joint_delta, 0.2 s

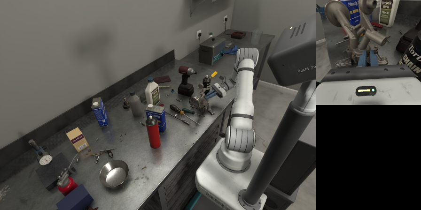R joints 65 49 98 52 89 27, 408 -336 66, 51 79 -35, 84 -54 1, 10. Torso joints 526. Base. Camera -51 585 853, 56 -53 -64, -74 -66 -10

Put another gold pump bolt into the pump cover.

R500503499500498498490 B500500500
